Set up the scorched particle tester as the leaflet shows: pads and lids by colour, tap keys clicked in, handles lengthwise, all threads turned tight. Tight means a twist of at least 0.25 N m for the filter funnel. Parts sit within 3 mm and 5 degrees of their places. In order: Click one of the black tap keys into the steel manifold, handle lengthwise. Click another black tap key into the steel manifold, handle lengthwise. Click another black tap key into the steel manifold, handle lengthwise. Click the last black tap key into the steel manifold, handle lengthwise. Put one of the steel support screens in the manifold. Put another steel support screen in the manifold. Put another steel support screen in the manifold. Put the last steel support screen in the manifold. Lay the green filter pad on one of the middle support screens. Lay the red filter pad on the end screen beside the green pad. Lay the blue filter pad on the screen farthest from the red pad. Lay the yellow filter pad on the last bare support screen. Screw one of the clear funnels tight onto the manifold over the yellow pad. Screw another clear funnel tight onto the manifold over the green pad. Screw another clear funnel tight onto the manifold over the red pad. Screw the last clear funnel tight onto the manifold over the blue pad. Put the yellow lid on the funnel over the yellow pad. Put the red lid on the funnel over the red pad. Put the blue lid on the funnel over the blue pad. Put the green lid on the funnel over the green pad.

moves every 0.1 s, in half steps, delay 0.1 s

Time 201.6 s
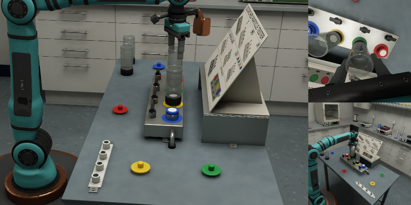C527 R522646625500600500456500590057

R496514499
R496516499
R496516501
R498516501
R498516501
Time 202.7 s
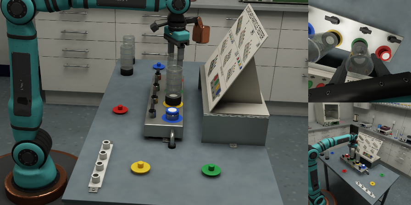C527 R521652625500600500456500590057

R497500499500554500500
R497500499500590500500
R497500499500614500500
R497500499500630500500
R497500499500636500500
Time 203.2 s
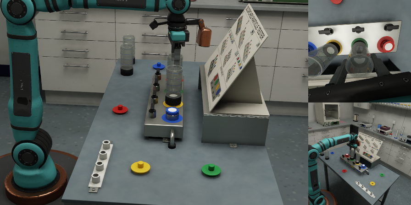C527 R521652625500600500510500599057

R498500501500636500500
R498500501500636500500
R498500501502636499500
R498500501502638499500
R498500501502638499500
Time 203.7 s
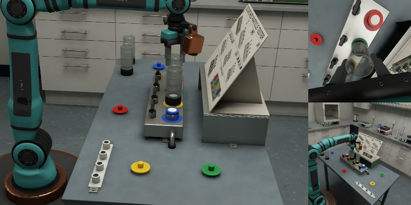C527 R521652625500600500591500542057

R498500501502636499500
R498500501502636499500
R498500501502636499500
R498500501502638499500
R498500501502634499500
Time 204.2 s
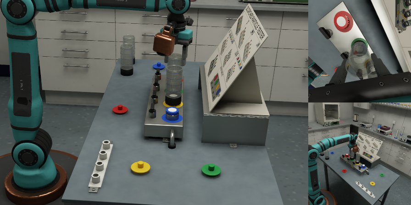C527 R521652625500600500582500442057

R500500500502616499500
R500500500502590499500
R500500500501556497500
hold
hold
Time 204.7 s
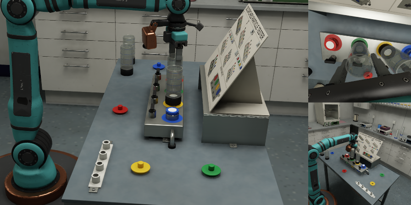C527 R521652625500600500524500403057

hold
hold
R500500500502500499514
hold
hold
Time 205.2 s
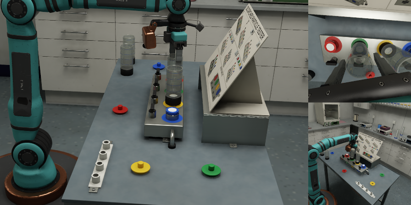C527 R522653625499600500522501403071

R496496499499500498500
R496496499499480498500
R498498501499442498500
R498498501500404500500
R498498501500380500500
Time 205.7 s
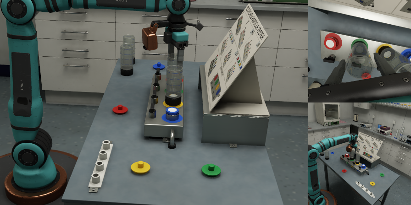C527 R521653625500600500549500413071

R497498499500370500500
R496496499499366498500
R496496499499364498500
R496496499499364498500
R497498499499364498500
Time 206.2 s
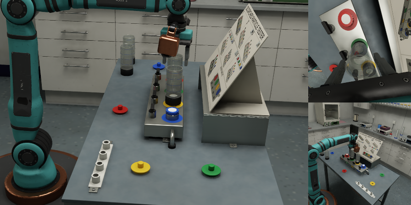C527 R521653625500600500600500497071

R497498499499364498500
R498498501499364498500
R498496501499366498500
R498498501500366500500
R497498499500366500500
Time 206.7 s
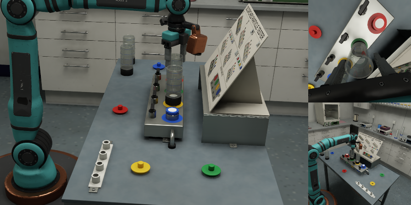C527 R522653625500600500553500585071

R497498499500364500500
R496496499499364498500
R496496499499364498500
R496496499499364498500
R497498499500364500500
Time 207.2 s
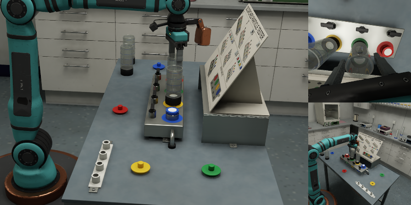C527 R521653625501600500453501588071

R497498499500366500500
R497498499500366500500
R497498499500366500500
R498498501500364500500
R498498501500364500500
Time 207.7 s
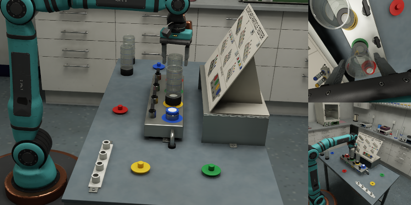C527 R521653625501600500400501504071

R498496501500364500500
R497496499500364500500
R497496499498368501500
R497498499498376501500
R497498499498404501500
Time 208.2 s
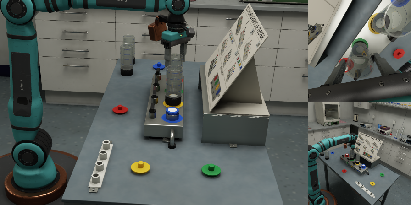C527 R521653625500600500445500417071

R497498499500444500500
hold
hold
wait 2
R496496501500500500460
R496496501500500500460
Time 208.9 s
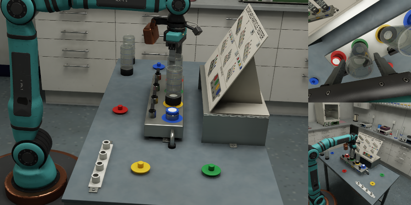C527 R521653625500600500467500406071

R496498501500500500460
R498498501500500500490
R497498499500522500490
R497498499500560500490
R497498499500596500500
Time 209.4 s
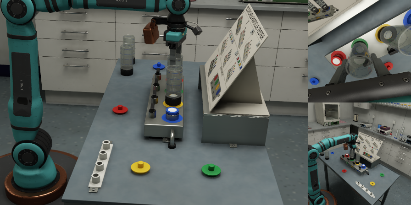C527 R521653625500600500460500408057

R498498501500620500500
R498498501500630500500
R498498501500634500500
R498498501502634499500
R498498501502636499500
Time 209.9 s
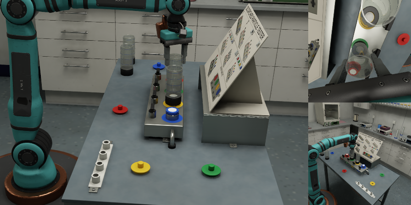C527 R521653625500600500403500477057

R498498501502636499500
R498498501502636499500
R498498501502636499500
R498498501502636499500
R500498500502634499500
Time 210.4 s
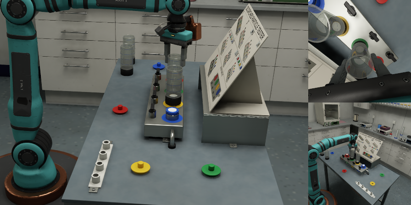C527 R521653625500600500432500573057

R500498500502634499500
R500498500502636499500
R500498500501636497500
R500498500501636497500
R500498500501636497500
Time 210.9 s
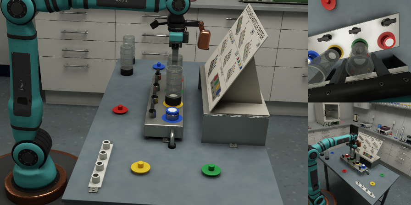C527 R521653625500600500529500596057

R500498500501636497500
R500498500501636497500
R500498500499634498500
R499498498499634498500
R499498498499636498500
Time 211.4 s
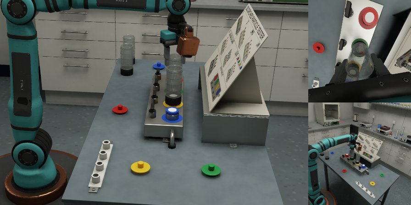C527 R521653625499600500597501523057

R499498498499636498500
R499498498499636498500
R499498498499636498500
R497498499500632500500
R497498499500624500500
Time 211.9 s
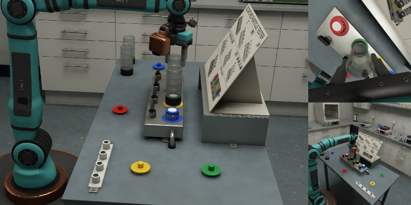C527 R521653625500600500569501428057

R497498499500598500500
R497496499500558500500
hold
hold
hold
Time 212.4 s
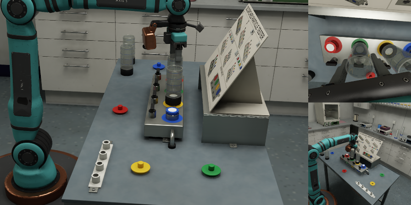C527 R521653625500600500522500402057

hold
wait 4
R497496499500500500514
hold
hold
hold
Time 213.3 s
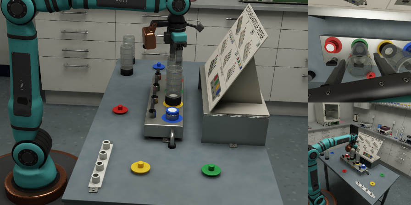C527 R521653625500600500521500402071

R496496499500478500500
R496496499499440498500
R496496499499404498500
R498498501499380498500
R498498501500370500500
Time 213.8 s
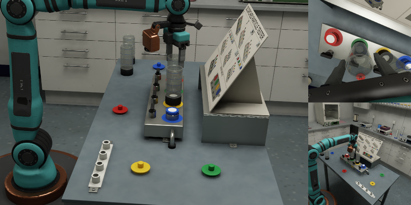C527 R521653625500600500565500424071

R498498501498366501500
R497498499497364499500
R496498499499364498500
R496496499500364500500
R497496499500364500500
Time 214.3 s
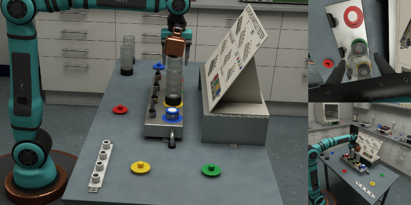C527 R521653625500600500598500517071

R498498501499364498500
R497498499499364498500
R496496499499366498500
R497496499500366500500
R498498501500366500500
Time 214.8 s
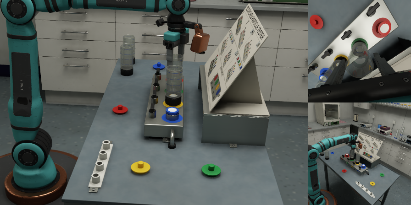C527 R521653625500600500535500594071

R498498501500364500500
R496498499500364500500
R496496499500364500500
R497498499502364499500
R497498499502364499500
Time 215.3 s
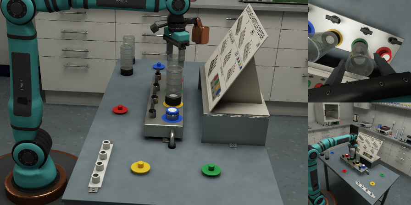C527 R521653625500600500436500577071

R497498499500366500500
R497496499500366500500
R498496501500364500500
R498498501500364500500
R497498499500364500500
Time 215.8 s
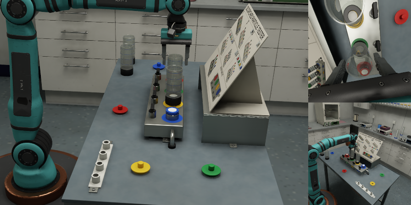C527 R521653625500600500401500483071

R497498499500366500500
R497496499500368500500
R498498501500376500500
R497498499500402500500
R497498499500444500500
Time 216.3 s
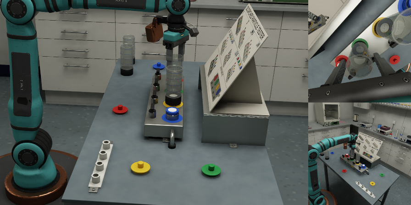C527 R521653625500600501458501409071

hold
hold
hold
R496496501500500500460
R496496501500500500460
R496498499500500500460
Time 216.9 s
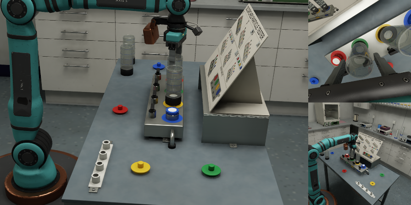C527 R521653625500600501467501406058

R497498499499500498490
R497498499500506500490
R497498499500540500490
R497498499500578500500
R497498499500612500500
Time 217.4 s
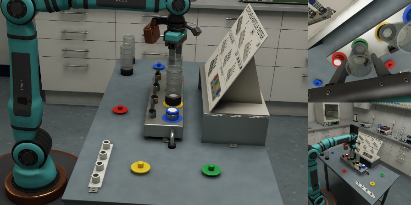C527 R521653625500600501448501415058

R497498499500626500500
R498498501500632500500
R498498501500634500500
R498498501500636500500
R498498501500636500500
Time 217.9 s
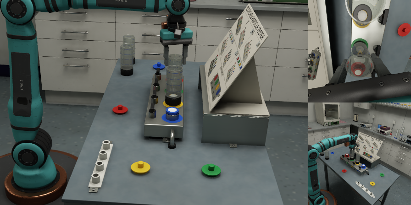C527 R521653625501600500400501498058

R498498501500636500500
R498498501502636499500
R498498501502636499500
R498498501502636499500
R498498501502634499500
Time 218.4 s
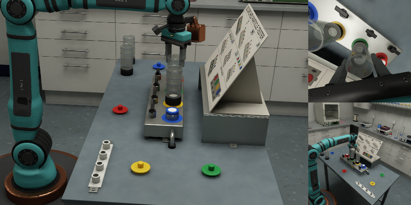C527 R521653625500600499448501586058

R498498501502634499500
R498498501502636499500
R498498501502636499500
R498498501502636499500
R498498501502636499500
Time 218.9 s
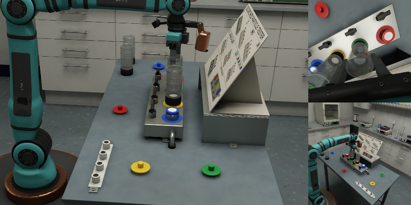C527 R521653625500600499548501588058

R498498501501636497500
R497498499501636497500
R497498499501634497500
R497498499501634497500
R497498499501636497500
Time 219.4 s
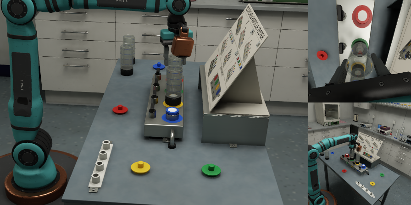C527 R521653625499600500600501503058

R497498499501636497500
R497498499499636498500
R497498499499634498500
R497498499499628498500
R497498499499616498500
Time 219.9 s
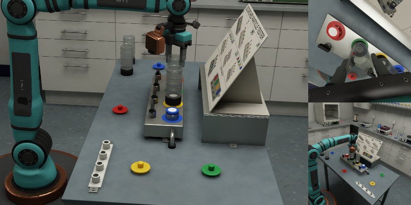C527 R521653625499600500553501415058

R497496499499578498500
hold
hold
R497496499499502498500
hold
hold
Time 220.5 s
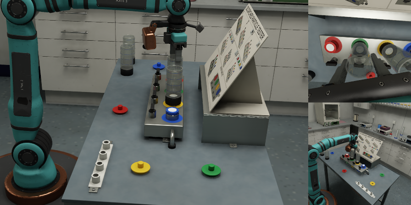C527 R521653625500600501522501402058

R497496499499500498513
hold
hold
hold
R498498501500492500500
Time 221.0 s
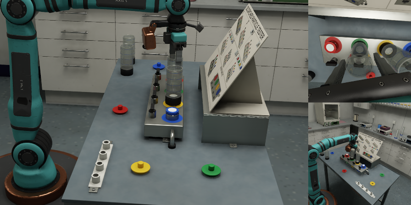C527 R521653625500600500522500402071

R498498501500456500500
R497498499500414500500
R496498499500382500500
R496498499500370500500
R496498501499366498500
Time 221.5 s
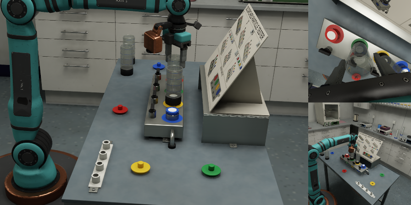C527 R521653625500600501575501434071

R498498501499364498500
R497496499499364498500
R497496499499364498500
R497496499499364498500
R496498499499364498500
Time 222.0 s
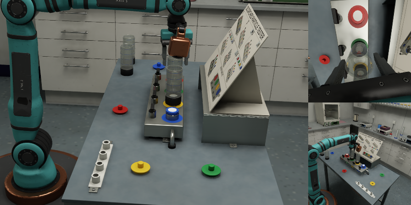C527 R521653625500600500595500532071

R497498499499366498500
R497498499499366498500
R497496499499366498500
R496498501500364500500
R496498501500364500500
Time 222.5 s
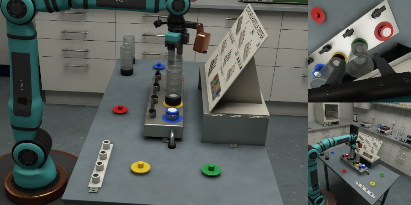C527 R521653625500600500521500598071

R498498501500364500500
R497496499499364498500
R497496499499364498500
R497496499500366500500
R497498499500366500500
